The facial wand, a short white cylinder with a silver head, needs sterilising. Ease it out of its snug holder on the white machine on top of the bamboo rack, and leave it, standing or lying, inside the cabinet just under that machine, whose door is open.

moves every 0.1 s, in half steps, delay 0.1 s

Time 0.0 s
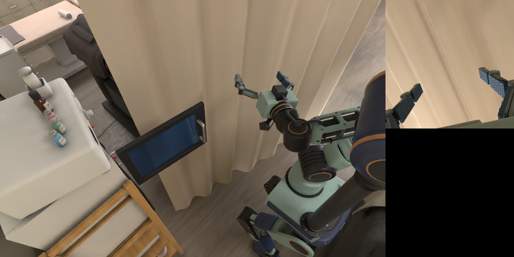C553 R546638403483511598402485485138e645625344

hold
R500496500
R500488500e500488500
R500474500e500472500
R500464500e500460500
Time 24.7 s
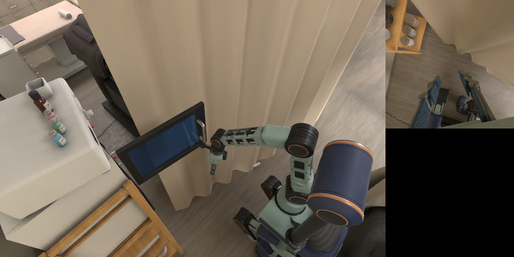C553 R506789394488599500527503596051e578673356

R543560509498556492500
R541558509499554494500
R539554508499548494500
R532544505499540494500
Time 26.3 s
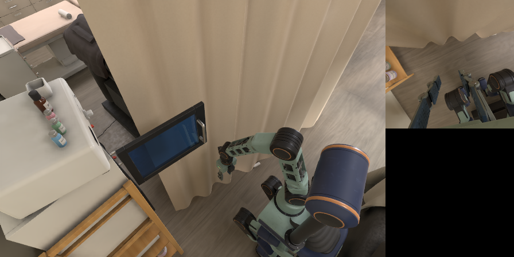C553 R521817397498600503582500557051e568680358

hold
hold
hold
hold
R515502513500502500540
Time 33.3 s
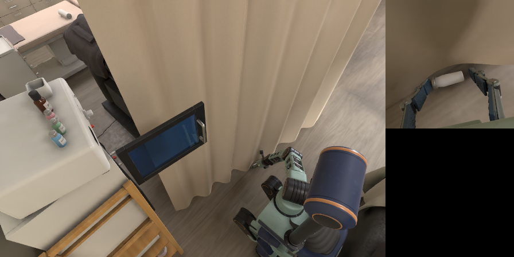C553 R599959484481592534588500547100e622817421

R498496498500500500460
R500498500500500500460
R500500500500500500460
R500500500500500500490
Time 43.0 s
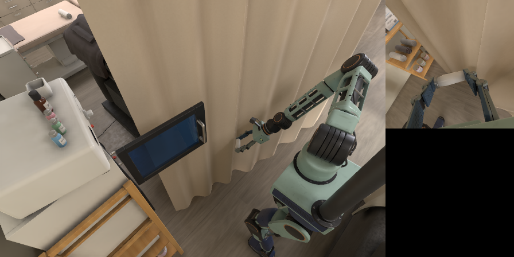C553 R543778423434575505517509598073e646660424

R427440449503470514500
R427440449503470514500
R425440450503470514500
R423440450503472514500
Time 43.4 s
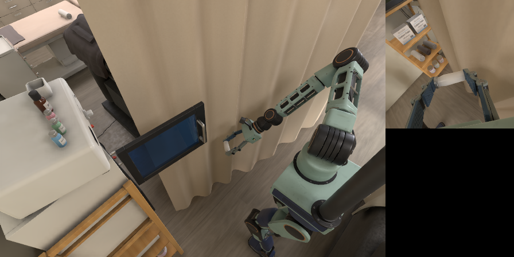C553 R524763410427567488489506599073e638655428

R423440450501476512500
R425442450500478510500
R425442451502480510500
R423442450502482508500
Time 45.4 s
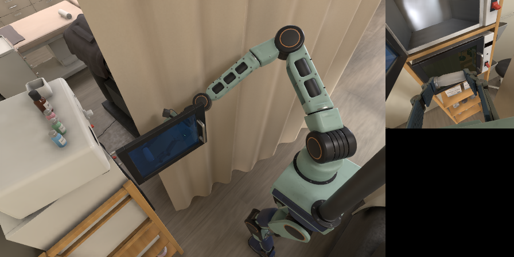C553 R443690362425547454448500585073e572625424

R455406473494498510500e482474475
R462416476494498508500
R466426479495500507500
R476444485497500507500
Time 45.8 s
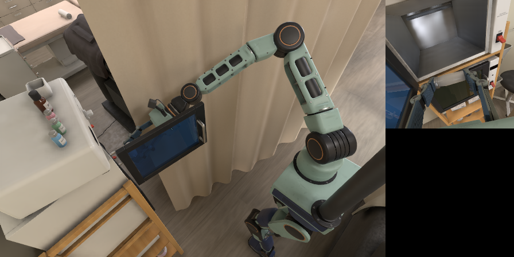C553 R434671356423541451446500584073e568618418

R483462489497500505500
R491480496
hold
hold
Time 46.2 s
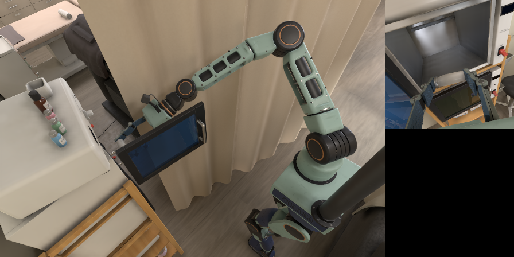C553 R430664354422538451447500585073e566616415

hold
hold
hold
R483504489
R464508477
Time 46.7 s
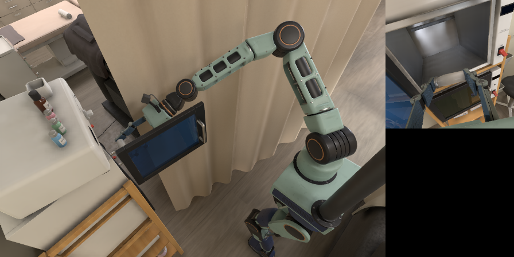C553 R430664354422538451447500585073e566616415

R449512467
R442512464
R438512461
R437512459
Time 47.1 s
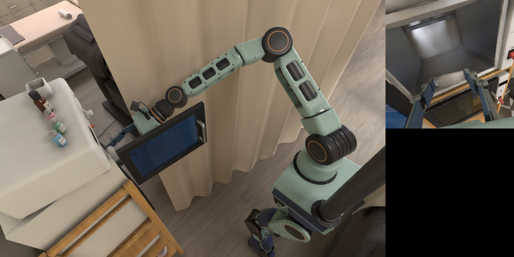C553 R422666349422538450446500584073e555618411

R437512457
R437512459
R447518467
R459522474
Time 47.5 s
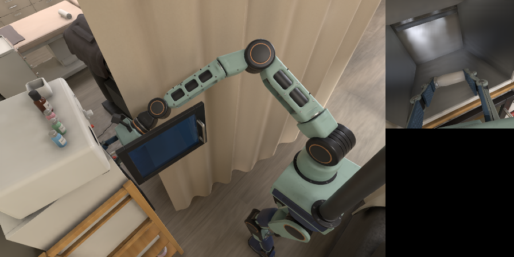C553 R406669339422538450446500584073e541622402

R476522485
R488520494
R498510500
R500504500
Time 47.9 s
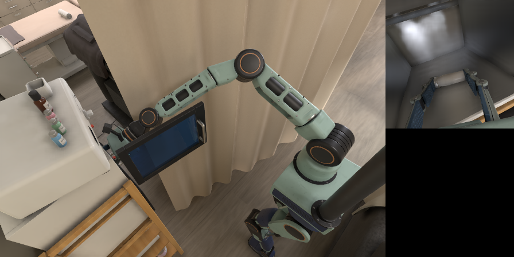C553 R400674335422538451447500585073e535626398

hold
hold
R500504500502500500510
R500504500502500500503
hold
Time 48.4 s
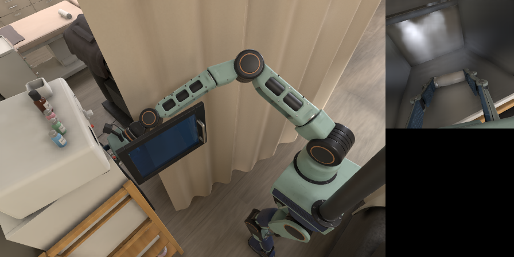C553 R400674335422537451447500585073e534626399

hold
hold
hold
hold
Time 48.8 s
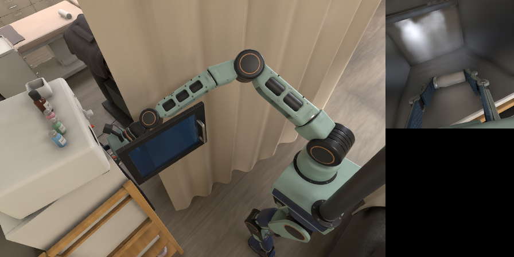C553 R400675335421538451447500585076e534626398

hold
hold
hold
R500500498500500498516
hold
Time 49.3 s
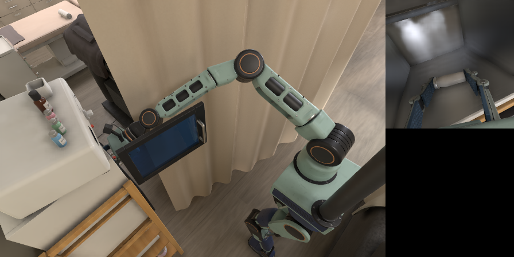C553 R400675335421538451447500585076e534626398

hold
R500500502
R508496506
R519488512
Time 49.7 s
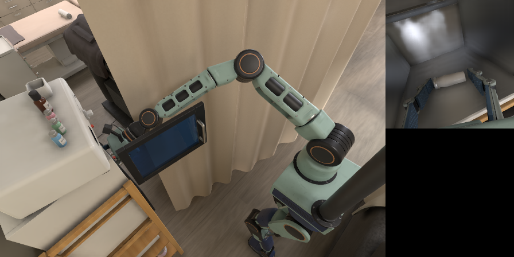C553 R400675335422538451447500585092e534626398

R534480521
R543478527
R553476535
R560478539
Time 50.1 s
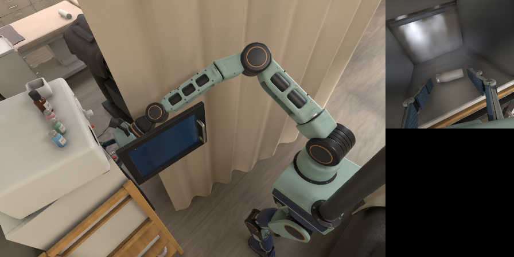C553 R407671339422538451447500585092e541622402

R567476542
R570478544
R565480541
R558484536
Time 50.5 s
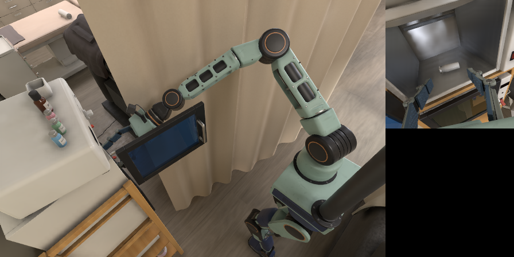C553 R421666348421538451448500585092e556617411

R546488529
R534490521500498500500
R519492512
hold
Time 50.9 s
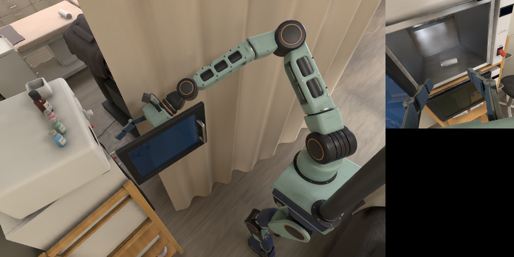C553 R432663355422538451447500585092e567615415

hold
hold
R500500502
hold
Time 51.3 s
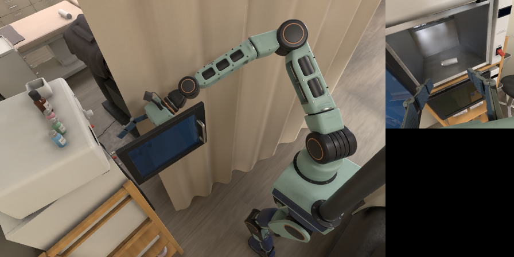C553 R432663355422538451447500585092e568615416

hold
hold
hold
hold
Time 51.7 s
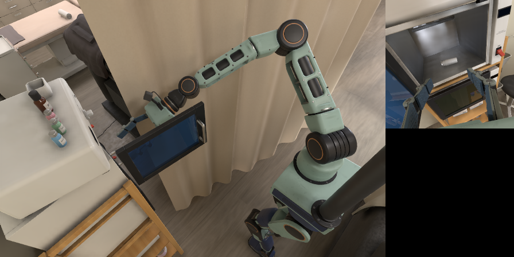C553 R433663355422538451447500585092e568615416

hold
hold
hold
hold
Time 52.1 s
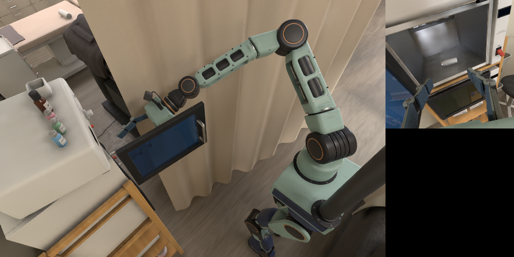C553 R433663355422538451447500585092e568615416

done
